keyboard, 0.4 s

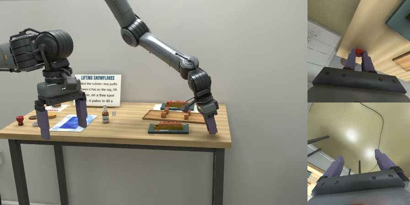R -235 290 772, 1 100 0, -71 1 -70, 94. L 221 478 1217, 27 96 7, -21 -1 98, 22. Base. Camera 507, -1 28 96, 100 3 0

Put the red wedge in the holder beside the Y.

L> f1 w1 k1 e34 l1 x22
